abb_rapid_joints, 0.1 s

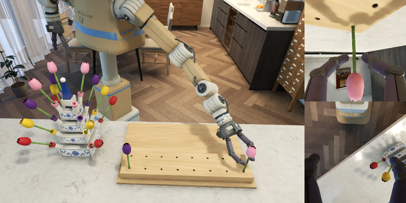R joints 116 -16 -90 87 -84 25 104, 282 37 340, 0 0 -100, 0 100 0, 126, tips 0 -74 146, 0 74 147. L joints -30 45 45 45 -6 -8 -30, 85 929 113, 28 82 -51, -95 32 0, 23, tips 0 20 146, 0 -19 147. Torso joints 743. Base. Camera 678 1019 714, -59 -57 -57, -69 73 0
T_ROB_R: MoveAbsJ [115.9,-15.7,-89.5,86.9,-84.3,25.2,103.9], vmax, fine, tool0;
T_ROB_R: g_MoveTo 126.1;
T_ROB_R: Set_thumb [0.0,-74.4,146.1];
T_ROB_R: Set_index [0.0,73.6,146.7];
T_ROB_L: MoveAbsJ [-29.9,45.5,45.4,45.1,-5.6,-7.7,-30.1], vmax, fine, tool0;
T_ROB_L: g_MoveTo 22.8;
T_ROB_L: Set_thumb [0.0,20.0,146.0];
T_ROB_L: Set_index [0.0,-19.4,146.7];
Set_torso [742.9];
Set_base [0.0,0.0,0.0];

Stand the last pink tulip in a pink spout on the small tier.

T_ROB_R: MoveAbsJ [115.9,-15.7,-89.6,86.7,-84.3,25.3,103.8], vmax, fine, tool0;
T_ROB_L: MoveAbsJ [-29.8,45.5,45.3,45.0,-5.6,-7.7,-30.1], vmax, fine, tool0;
T_ROB_L: g_MoveTo 17.2;
T_ROB_L: Set_thumb [0.0,15.0,146.0];
T_ROB_L: Set_index [0.0,-14.4,146.7];
Set_base [-0.1,0.1,0.0];
